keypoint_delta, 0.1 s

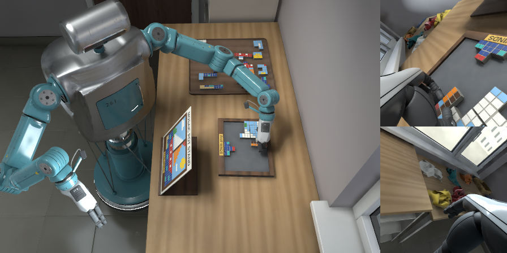R -332 1069 428, 0 100 0, 65 0 -76, 96, tips 15 -12 123, 21 106 124, 4 106 125. L 281 1277 800, 3 100 2, 8 -2 100, 9, tips 18 -30 107, 18 -63 108, 7 -45 63. Base. Camera 1299, -1 82 58, 100 2 0

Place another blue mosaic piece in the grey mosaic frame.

R500500500 L500500500499499491501499509t500493496i502509495m500500500 B500500500
